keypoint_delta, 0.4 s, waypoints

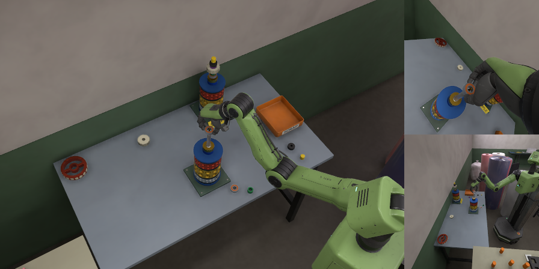R 48 1247 918, 0 100 0, -80 0 60, 28, tips 15 24 124, 23 68 125, 6 67 125, -10 42 56. Base. Camera 1590, 1 81 58, 100 -2 0

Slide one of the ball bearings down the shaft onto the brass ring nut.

R501521500486500509510499491t500509498i499495499m500494498r500501500 B500500500
